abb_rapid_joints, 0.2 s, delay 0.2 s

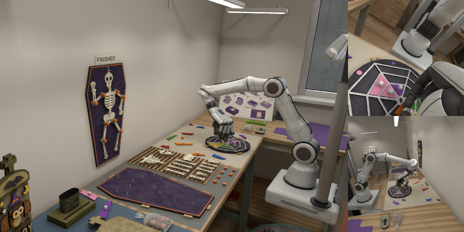R joints 1 27 81 -49 138 134, 527 -16 35, 1 -1 -100, -99 11 -1, 0, tips 25 52 154, 26 81 156, 9 64 89, -14 60 80, -31 60 72. Torso joints 306. Base. Camera -127 1537 641, 52 -81 -28, -83 -56 5
MoveAbsJ [0.7,27.3,81.4,-49.0,137.5,133.7], vmax, fine, tool0;
g_MoveTo 0.0;
Set_thumb [24.6,52.0,154.4];
Set_index [25.8,80.7,156.3];
Set_middle [9.2,64.0,89.1];
Set_ring [-14.4,60.0,79.7];
Set_little [-31.1,59.5,72.1];
Set_torso [305.9];
Set_base [0.0,0.0,0.0];

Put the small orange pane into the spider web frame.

MoveAbsJ [1.5,27.0,82.1,-47.1,136.8,136.2], vmax, fine, tool0;
Set_thumb [25.3,55.6,153.1];
Set_index [26.2,77.0,154.7];
Set_middle [9.3,64.0,89.1];
Set_ring [-14.7,60.4,79.6];
Set_little [-30.4,59.5,71.9];
Set_base [-0.1,0.2,0.0];
